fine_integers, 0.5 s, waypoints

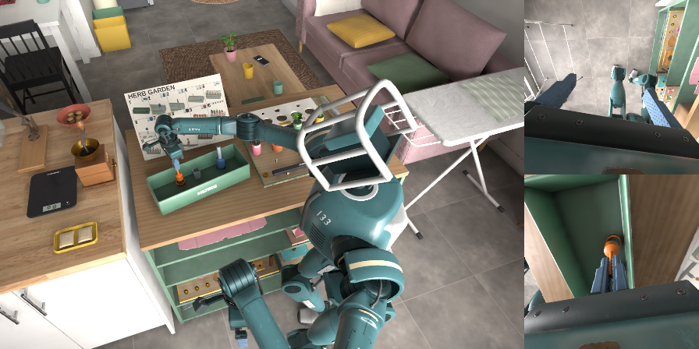R 594 -434 121, -2 2 -100, 50 -86 -2, 6. L 340 250 295, 0 0 -100, 0 -100 0, 110. Base. Camera 300 579 1174, -3 -66 -75, -100 7 -2
59397,-43385,12081,-30136,-8163,166,584,33975,24992,29513,-31410,0,-8,11000,0,0,0

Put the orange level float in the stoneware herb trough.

59532,-43694,11179,-30294,-8223,80,22,33940,24992,29531,-31416,1,-2,11000,8,2,0
